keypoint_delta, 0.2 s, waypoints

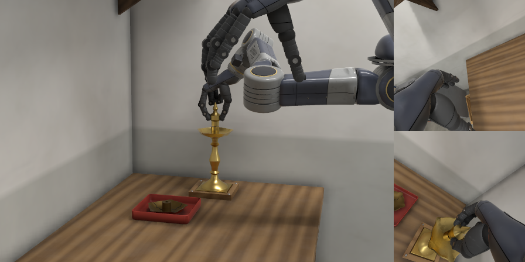R 55 299 1671, 0 100 0, -94 0 35, 22, tips 15 29 124, 24 65 125, 6 66 125, -10 40 63, -21 39 56. L 78 83 785, 0 100 0, 100 0 7, 96, tips 15 12 123, 21 -106 124, 4 -106 125, -13 -107 122, -28 -104 102. Base. Camera 528, 0 20 98, 100 -1 0

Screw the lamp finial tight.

R499500499480499496522499506t502521493i498490497m500490496r500500498l501500499 L499500500 B500500500
